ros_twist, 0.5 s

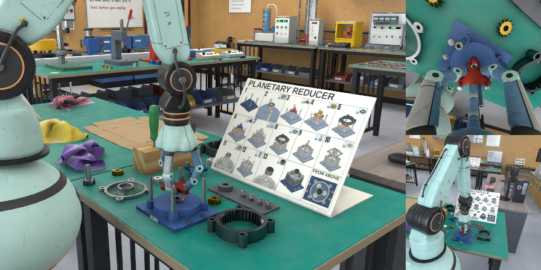R 325 -88 71, -1 1 -100, -2 -100 -1, 29, tips 0 -21 145, 20 11 146, -20 12 146. Base. Camera -235 -821 452, 63 73 -27, 75 -66 0

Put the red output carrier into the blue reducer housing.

twist: {linear: {x: 0.001, y: 0.003, z: -0.043}, angular: {x: -0.05, y: -0.02, z: 0.03}}
gripper: {position: 0.015}
thumb: {thumb_x: 0.000, thumb_y: 0.000, thumb_z: 0.000}
index: {index_x: 0.000, index_y: 0.000, index_z: 0.000}
middle: {middle_x: 0.000, middle_y: 0.000, middle_z: 0.000}
cmd_vel: {linear: {x: 0.000, y: 0.000}, angular: {z: 0.000}}
